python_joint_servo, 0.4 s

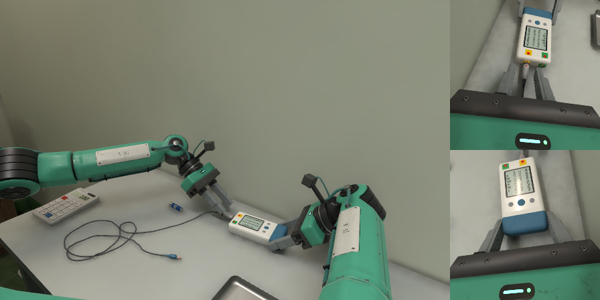R joints 47 38 -37 56 -81 87 -89, 692 -330 19, -1 75 -66, 100 0 0, 70. L joints 55 -2 -50 52 -99 63 -60, 705 -167 44, 1 -79 -61, -100 -1 1, 32. Torso joints 629. Camera 159 -461 458, 81 44 -38, 49 -87 3
right.servo_j([0.828, 0.659, -0.644, 0.972, -1.413, 1.526, -1.558])
right.gripper.move(0.070)
left.servo_j([0.951, -0.037, -0.873, 0.900, -1.723, 1.092, -1.051])
left.gripper.move(0.032)
torso.move(0.629)

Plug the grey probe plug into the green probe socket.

right.servo_j([0.827, 0.659, -0.644, 0.970, -1.412, 1.527, -1.559])
right.gripper.move(0.060)
left.servo_j([0.948, -0.079, -0.882, 0.824, -1.721, 1.064, -1.108])
